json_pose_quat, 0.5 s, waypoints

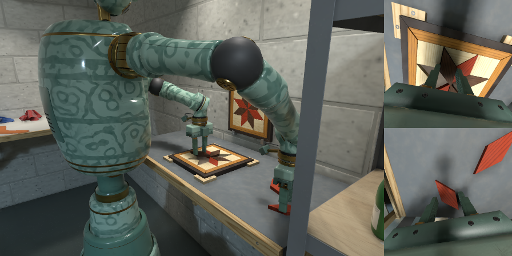R 331 -532 889, 0 0 -100, 97 25 0, 50. L 370 -78 900, 0 0 -100, 100 0 0, 38. Base. Camera -226 -869 1275, 55 79 -26, 81 -58 -2
{"right": {"position": [0.331, -0.532, 0.889], "rotation": [0.001, -0.611, -0.791, 0.000], "gripper": 0.050}, "left": {"position": [0.370, -0.078, 0.900], "rotation": [0.001, -0.706, -0.708, 0.002], "gripper": 0.038}, "base": [0.000, 0.000, 0.000]}

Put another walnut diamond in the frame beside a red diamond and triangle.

{"right": {"position": [0.331, -0.532, 0.881]}, "left": {"position": [0.370, -0.076, 0.893], "rotation": [0.001, -0.710, -0.705, 0.002], "gripper": 0.036}}
